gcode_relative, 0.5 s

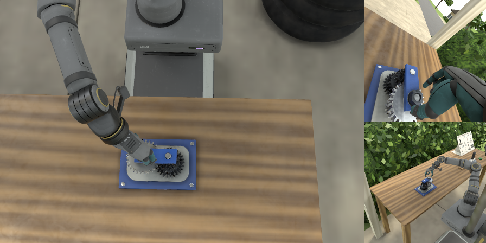R 530 -16 146, 0 0 -100, 64 77 0, 28, tips 11 10 104, 13 65 105, 6 36 63. Base. Camera 708 86 1035, -28 -1 -96, -3 100 0

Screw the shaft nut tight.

G91 G1 X-1.5 Y-3.2 Z-11.0 A0.0 B0.0 C-1.0 S22.0
M100 (thumb) 1.0 4.6 0.2
M100 (index) 0.0 -2.8 0.0
